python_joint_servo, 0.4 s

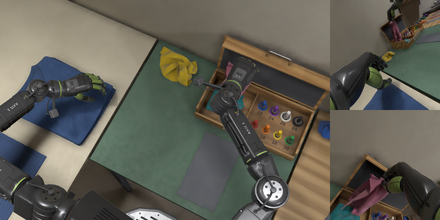R joints 90 20 -90 73 29 -60 75, 723 -77 1100, 47 -3 -88, 88 -4 47, 0, tips 17 46 122, 21 60 125, 4 49 125, -12 49 122, -27 52 109. L joints 52 88 -72 98 -25 33 107, 457 364 983, 22 -39 -90, -73 54 -42, 36, tips 15 -21 124, 21 -72 126, 4 -72 125, -12 -73 121, -28 -75 109. Torso joints 471. Base. Camera 84 -174 2371, 29 19 -94, 45 -89 -4
right.servo_j([1.567, 0.342, -1.578, 1.274, 0.500, -1.046, 1.304])
right.gripper.move(0.000)
right.move_thumb(0.017, 0.046, 0.122)
right.move_index(0.021, 0.060, 0.125)
right.move_middle(0.004, 0.049, 0.125)
right.move_ring(-0.012, 0.049, 0.122)
right.move_little(-0.027, 0.052, 0.109)
left.servo_j([0.906, 1.529, -1.258, 1.705, -0.437, 0.571, 1.860])
left.gripper.move(0.036)
left.move_thumb(0.015, -0.021, 0.124)
left.move_index(0.021, -0.072, 0.126)
left.move_middle(0.004, -0.072, 0.125)
left.move_ring(-0.012, -0.073, 0.121)
left.move_little(-0.028, -0.075, 0.109)
torso.move(0.471)
base.move(0.000, 0.000, 0.000)

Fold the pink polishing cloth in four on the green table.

right.servo_j([1.561, 0.333, -1.577, 1.253, 0.491, -1.033, 1.306])
right.move_thumb(0.020, 0.074, 0.106)
right.move_index(0.020, 0.042, 0.118)
right.move_middle(0.005, 0.040, 0.120)
right.move_ring(-0.012, 0.050, 0.122)
left.move_thumb(0.015, -0.021, 0.125)
left.move_middle(0.004, -0.073, 0.126)
